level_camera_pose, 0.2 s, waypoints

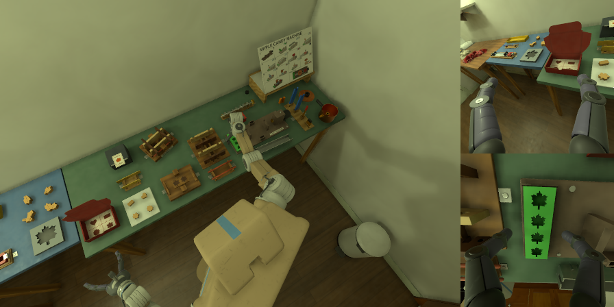R 40 1265 732, 0 100 1, 87 0 50, 82, tips 0 -49 146, 0 49 147. L -524 1063 -10, -83 37 42, 53 28 80, 126, tips 0 75 146, 0 -74 147. Base. Camera 1303, 1 89 45, 100 -1 0
R510816433500600501587500550082t500500500i500500500 L369766247417537542553528580126t500500500i500500500 B500500500

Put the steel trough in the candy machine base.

R510808433499600503588500548082
